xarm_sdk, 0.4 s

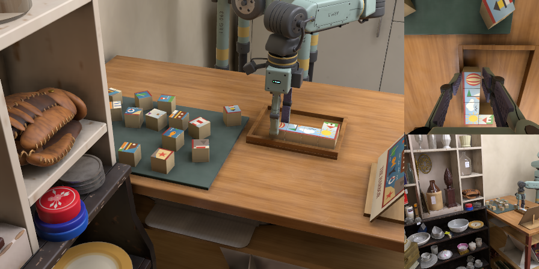R 697 186 56, 0 0 -100, -100 1 0, 45. Base. Camera 1742 383 657, -80 -30 -52, -34 94 -1
arm.set_servo_cartesian([696.7, 185.8, 56.4, -179.8, -0.1, -90.8])
arm.set_gripper_position(315)
base.move(0.0, 0.0, 0.0)

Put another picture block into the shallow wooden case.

arm.set_servo_cartesian([696.6, 185.9, 66.3, -179.8, -0.1, -90.8])
arm.set_gripper_position(328)
base.move(-0.1, 0.1, 0.0)
